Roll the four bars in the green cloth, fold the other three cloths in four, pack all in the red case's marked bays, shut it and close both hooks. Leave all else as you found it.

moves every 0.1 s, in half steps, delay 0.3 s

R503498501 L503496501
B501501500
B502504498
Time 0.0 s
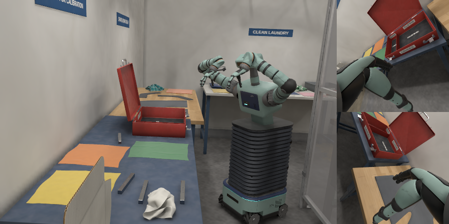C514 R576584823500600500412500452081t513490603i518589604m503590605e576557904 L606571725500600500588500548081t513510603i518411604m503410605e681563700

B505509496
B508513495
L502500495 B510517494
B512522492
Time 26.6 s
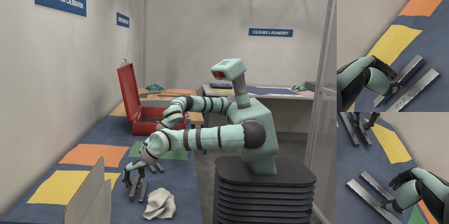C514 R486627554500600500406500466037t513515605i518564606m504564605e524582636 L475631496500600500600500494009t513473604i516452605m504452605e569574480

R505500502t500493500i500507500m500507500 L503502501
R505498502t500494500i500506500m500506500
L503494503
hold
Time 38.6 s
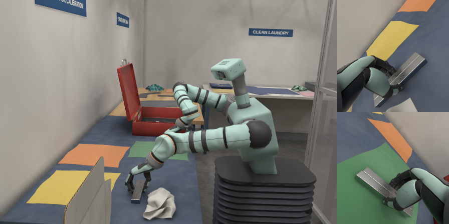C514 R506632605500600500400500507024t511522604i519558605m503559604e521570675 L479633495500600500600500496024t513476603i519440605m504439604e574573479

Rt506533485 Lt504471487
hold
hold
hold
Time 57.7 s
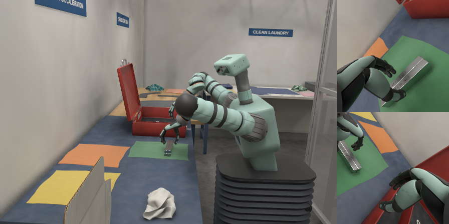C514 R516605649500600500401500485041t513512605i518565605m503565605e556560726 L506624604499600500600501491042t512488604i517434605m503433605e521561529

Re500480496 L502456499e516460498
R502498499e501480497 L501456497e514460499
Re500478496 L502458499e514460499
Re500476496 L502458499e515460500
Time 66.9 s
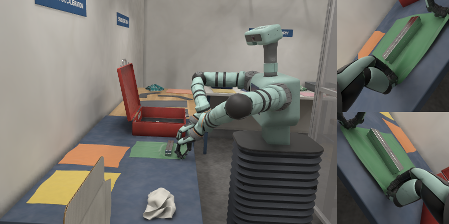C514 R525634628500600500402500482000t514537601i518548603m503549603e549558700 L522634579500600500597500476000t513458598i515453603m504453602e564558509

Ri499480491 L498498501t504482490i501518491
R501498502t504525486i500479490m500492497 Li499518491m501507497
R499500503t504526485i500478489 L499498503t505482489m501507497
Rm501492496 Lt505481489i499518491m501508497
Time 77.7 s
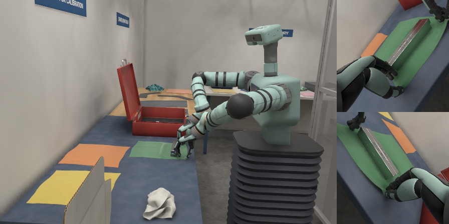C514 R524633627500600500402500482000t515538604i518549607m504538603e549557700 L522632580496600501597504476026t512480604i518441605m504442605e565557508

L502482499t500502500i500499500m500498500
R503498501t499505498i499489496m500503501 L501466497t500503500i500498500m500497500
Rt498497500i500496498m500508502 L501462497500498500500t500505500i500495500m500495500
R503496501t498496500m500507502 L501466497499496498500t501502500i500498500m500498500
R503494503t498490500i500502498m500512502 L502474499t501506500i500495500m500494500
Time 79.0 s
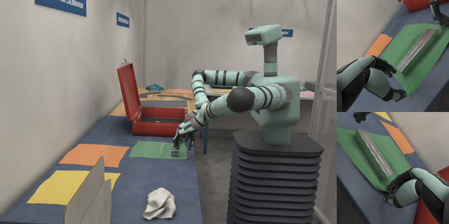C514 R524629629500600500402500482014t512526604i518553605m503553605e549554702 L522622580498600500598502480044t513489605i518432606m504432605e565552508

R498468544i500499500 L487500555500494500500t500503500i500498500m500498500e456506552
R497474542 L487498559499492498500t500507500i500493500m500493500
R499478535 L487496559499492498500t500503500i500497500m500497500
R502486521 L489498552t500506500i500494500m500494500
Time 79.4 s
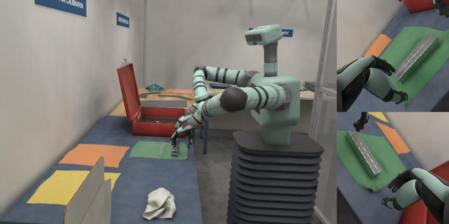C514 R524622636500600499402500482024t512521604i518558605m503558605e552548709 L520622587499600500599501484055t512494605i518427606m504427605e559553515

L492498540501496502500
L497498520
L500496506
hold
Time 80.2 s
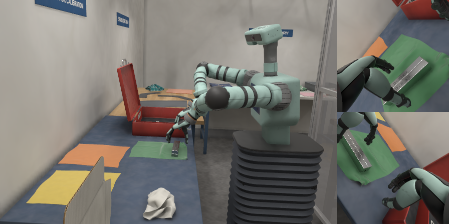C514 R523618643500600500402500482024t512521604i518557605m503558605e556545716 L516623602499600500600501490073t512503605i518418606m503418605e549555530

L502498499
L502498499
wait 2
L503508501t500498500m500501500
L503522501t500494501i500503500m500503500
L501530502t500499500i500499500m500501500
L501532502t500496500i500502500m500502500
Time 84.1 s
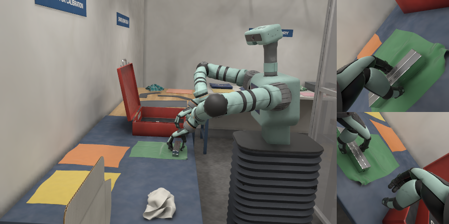C514 R523618643500600500402500482024t512521604i518557605m503558605e556545716 L516633603500600500600500490032t513480604i518438605m504434605e548562531

Lt501484496i500511498m500505499
Lt502476492i499516496m500508498
Lt502480494i499514497
Lt500502501i500500501m500499501
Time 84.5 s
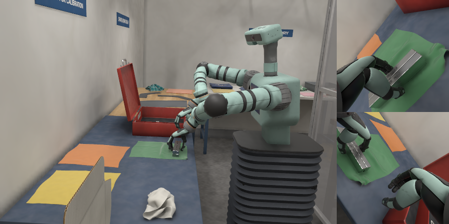C514 R523618643500600500402500482024t512521604i518557605m503558605e556545716 L516633603500600500600500490032t513481604i518438605m504435605e548562531

Lt501494499i500506499m500501500
Lt502484495i500512497m500505499
Lt503477492i500516495m500507498
Lt502481494i500512497m500505499
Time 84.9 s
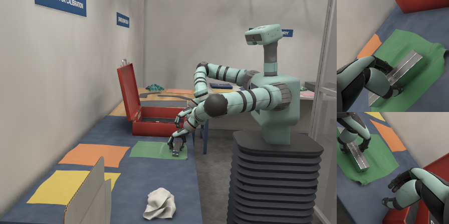C514 R523618643500600500402500482024t512521604i518557605m503558605e556545716 L516633603499600500600500490027t512478604i518439605m504438605e548562531

Lt503478493i499515496m500507499
Lt503476491i499516495
Lt503474490i499517495m500508498
hold
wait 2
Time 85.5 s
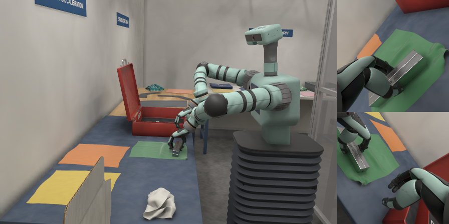C514 R523618643500600500402500482024t512521604i518557605m503558605e556545716 L516633603500600500600500490025t512477604i518441605m503439605e548562531

hold
Lt504475490
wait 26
Lt504474490
hold
hold
hold
hold
Lt505474490
hold
hold
hold
hold
hold
hold
hold
Lt504474490
hold
hold
hold
hold
hold
hold
hold
L500490500
L500484500
L498478501
L498476501t503475490i499518495
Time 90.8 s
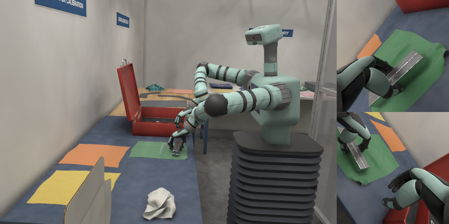C514 R523618643500600500402500482024t512521604i518557605m503558605e556545716 L516633603500600500600500490024t513477604i518441605m503439605e548562531

L493480503500498500500
L483486505
L470490506500498500500e493492514
L464490506501496502500t502475490
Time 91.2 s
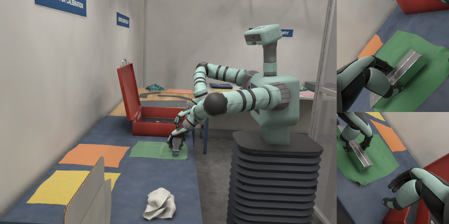C514 R523618643500600500402500482024t512521604i518557605m503558605e556544716 L515631603500600500600500491024t514477604i517440605m503439605e548561531

L466490507
L474490506
L486494503500498500500
L494500502
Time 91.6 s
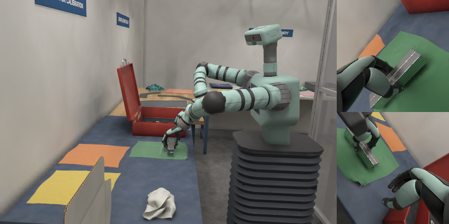C514 R523618643500600500402500482024t512521604i518557605m503558605e556545716 L507630604500600500600500493024t514477604i517440606m503440605e547560533

L498504501
L500504500t501475490
L501500502
hold
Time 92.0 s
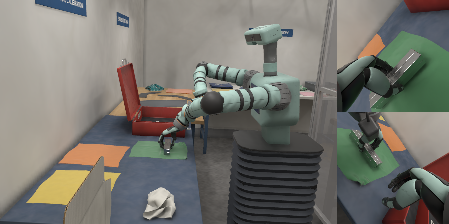C514 R523618643500600500402500482024t512521604i518557605m503558605e556544716 L504632605500600500600499494024t514477604i517440606m503439605e546561535

Li500518494
hold
L502496499t501481493i500514496m500506498
Lt500493498i500505499m500502499
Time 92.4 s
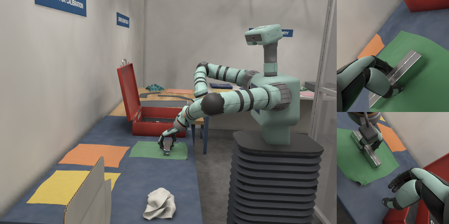C514 R523618643500600500402500482024t512521604i518557605m503558605e556545716 L504633605500600500600500494024t513477604i517440605m503440605e546562536

Lt500501500i500499500m500499500
Li500498500m500498500
Lt500501500i500497500m500498500
Lt500501500i499497500m500497500
Lt500506500i500495500m500494500
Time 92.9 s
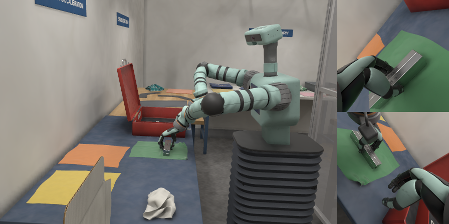C514 R523618643500600500402500482024t512521604i518557605m503558605e556545716 L504633605500600500600500494028t513479604i518439605m503439605e546562535

Lt500510500i500494500m500493500
Lt500510500i501496500m500496501
Lt500505500m500499500
Lt500501500
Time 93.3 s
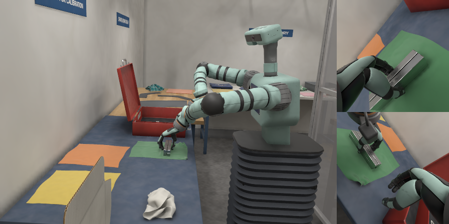C514 R523618643500600500402500482024t512521604i518557605m503558605e556545716 L504633605500600500600500494034t513483604i517436605m503436605e546562535

Lt500498500
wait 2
L502476499
R501498497i500501500 L504458499
L506454498
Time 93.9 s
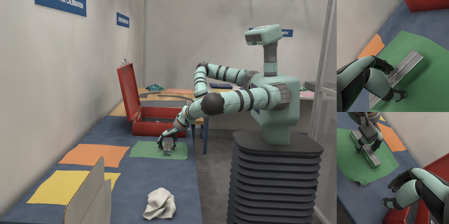C514 R523618643500600500402500482024t512521604i518557605m503558605e556545716 L504633605500600500600500494044t513489604i518432605m503432605e546562535

R501496497t501499500m500501500 L505458496
R501496497 L511472485500504500500i500501500m500501500
R500498496 L519486473500506500500t500498500i500502500m500502500
R502498495 L530494458500508500500t500493500i500505500
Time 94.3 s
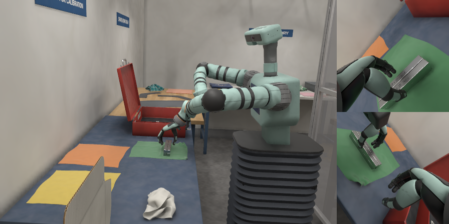C514 R523618643500600500402500482024t512521604i518558605m503558605e556545716 L504625604500600500600500494044t513489604i518432605m503432605e546558534

R501498493t500499500i500501500m500501500 L540496443501512502500t500498500i500502500e535486441
R502502488 L548496436501514502500t500494499i500504499m500502500e545486435
R503508481501500502500t500498500i500502500m500501500 L548496438500512500500t501486497i499510498m500506499
R503516471m500501500 L543496446498510501500t499500500i500501500m500501500
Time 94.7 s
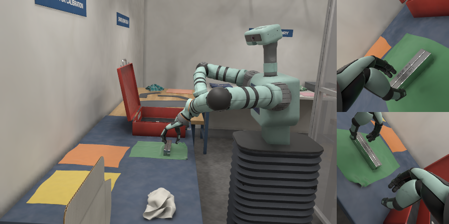C514 R523618642500600500402500482026t513520604i518558605m503559605e555545715 L509623597499600500599501488038t513485605i518435605m503434605e550555527

R501522465499500503500t500498500i500502500m500502500 L537500457498510501500t500494499i500504500m500503500
R500524463500500504500 L527506472500506500500t499506501i500497501m500501501
R502526462500500504500 L519514484500504500500
R502522467t500499500 L516518491501502502500
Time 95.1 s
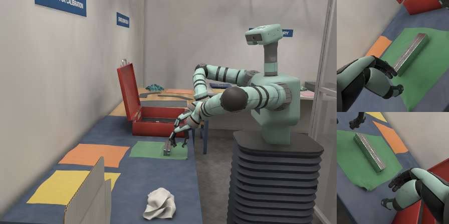C514 R523621636499600500402499482029t513519604i518560605m503560605e553547710 L518622584498600500598502479028t513479603i518440605m503437605e560552513

R502516473499500503500 L512518493501502502500
R503506486 L507510497
hold
R503496503498500501500
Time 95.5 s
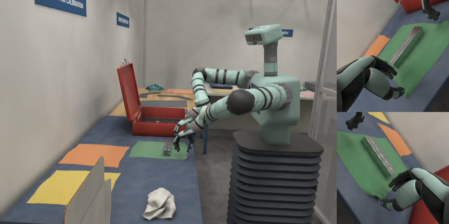C514 R523627629497600500402497482031t513518604i518561605m503561605e549551702 L522626580497600501597503477031t513483604i517439605m503438605e565554508

R501498504
R501498502
L503498501
R503500501 L503502501
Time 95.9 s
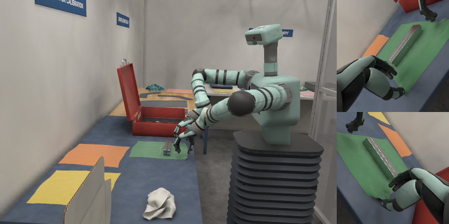C514 R523627627496600499402496482031t513517604i518561605m503561605e549553700 L522627580497600501597503476032t512483604i517439605m503438605e566555508

R503508501 L501508502
R502516499 L496514501t500499500m500501500
R502520499e496508491 L496520501
R503520501t500501500i500499500m500499500e497500486 L497520503t500498500i500501500
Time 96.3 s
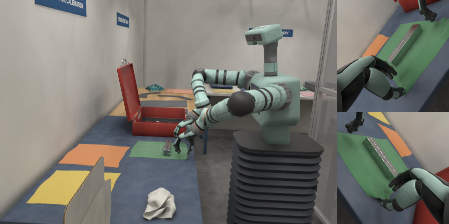C514 R523628627496600499402496482032t513517604i518561605m503561605e549553700 L522628580497600501597503476032t512483604i517439605m503438605e566555508

R504516500e497496486 L499516503t500500501
R504510500e497496488 L499510503
hold
hold
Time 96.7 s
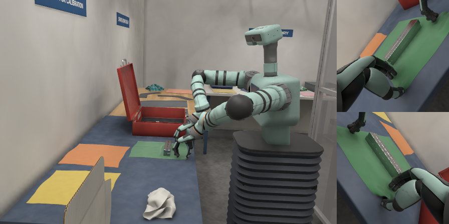C514 R523633627496600499402496482031t513518604i518561605m503561605e548554698 L521632580497600501597503476030t513482604i517439605m503439605e565558508

Lt501500500
Rt501499500
R499502503t501501500m500499500 Lt501499500i500501500m500502500
R498502501t501505499i500497499m500498499 L500500500t501498500
R498502501t501509499i500495499m500497499 L498500501m500501500
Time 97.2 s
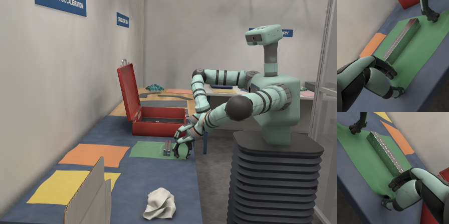C514 R523633627496600499402496482029t512519604i518560605m503560605e548553697 L521633580497600501597503476030t512482605i517440605m503439605e564559509

R496502501t501511498i500494499m500497499 L496500501t501494499i500503500m500502500
R496500501t501507499i500497500 L496500501t500497500i500502500m500503500
R496500501t500507499i500496500m500497500 L496500501m500501500
R497498499t500505499m500497500 L497500503t501494499i500503499m500502499
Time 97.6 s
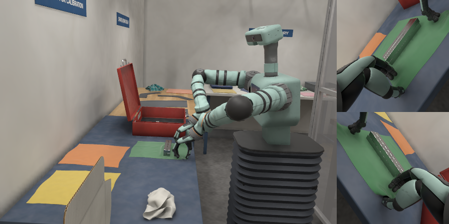C514 R523634627497600499402497482023t513522604i518557604m503558605e548553696 L521633580497600501597503476028t512481605i517440605m503441605e564559509

R498498501i500497499m500497500 L499500503t501489498i500506499m500503499
R498498501t500504499i500497499m500497499 L498500501i500506499m500504499
R498498501i500497500m500497500 Lt501493498i500505499
R498498501i500498500 L499498503t500495498i500504499m500503499
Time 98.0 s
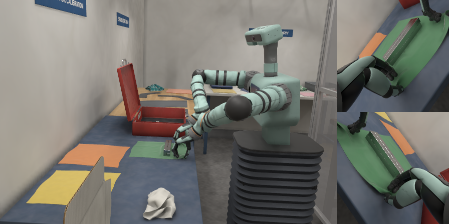C514 R522634627496600499402496482011t513530602i518553604m503555604e548554696 L520633581497600501597503476020t513476604i517444605m503443605e564559509

Rt500502500i500498500 Lt500497499
R500498500t500502500i500498500m500498500 L499496503m500502500
R498498501t500502500 L497496503t500499500
R498498501t500502500i500498500m500498500 Lt500499500i500501500m500502500
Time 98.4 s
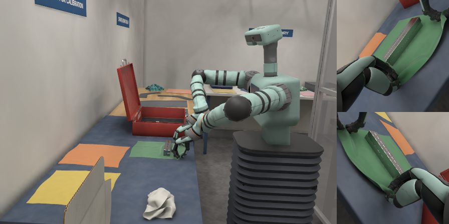C514 R521634626496600499402496482005t513533602i518549604m503551604e548554696 L519634581497600501597503476006t514467602i517450604m503447604e564560509

R498498501t500502500i500498500 L499498503t500498500i500502500
R498498501t500503499m500498500 L498498501
Ri500498499 L498496501t500498500i500502500m500501500
R498498501t500504499 L499496503i500502500m500502500
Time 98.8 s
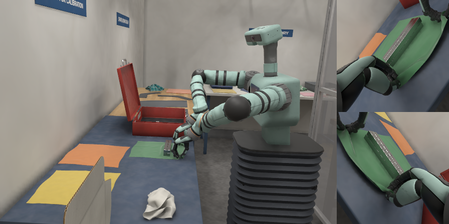C514 R520634626496600499402496482001t514534602i518547604m503549604e548554696 L518634581497600501597503476003t514466602i517451603m503449604e563560510

L499498503
Rm500499500 L499498503t500497499i500502499
R501498502i500497499 Li500503499m500502500
hold
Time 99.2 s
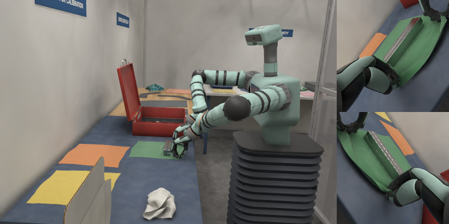C514 R519634626496600499402496482000t513535602i518547604m503548604e548554696 L518634581497600501597503476000t514465602i517453604m503451604e563560510

hold
Rm500499500
Lt500496499
Rt500504499
Rm500499500
hold
Ri499496499 Li500504499
Rm500498499
hold
Lm500502500
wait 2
Lt500495499
R501496502 L501494502
R498490501500500496500 L499488503499500496500
R498482501501500493500 L498482501498500494500t500495498i499505498m501502499
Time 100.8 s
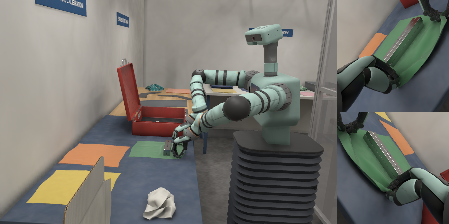C514 R519634626496600499402496482000t513535603i517547604m503547604e548554696 L517634581497600501597503476000t514465602i518453604m503453604e563560510

R497478503501500493500 L496478500497500493500e492472507
R497478503501500493500i500496499 L496476501499500492500t500495498
R496478501501500493500 L497478503499500492500
R498484501500500494500 L498484501498500494500
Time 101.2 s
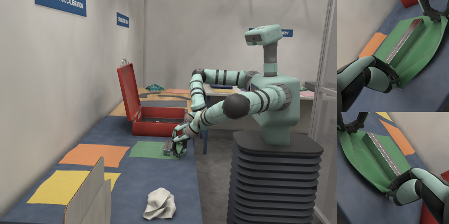C514 R519632626500600500402500482000t513535603i517547604m503547604e548552696 L517632581500600500597500476000t513464603i517453604m504454604e562558511

R501492502t501505499
hold
Rt501505498i500496499
Rt500506498i500495499m500497500
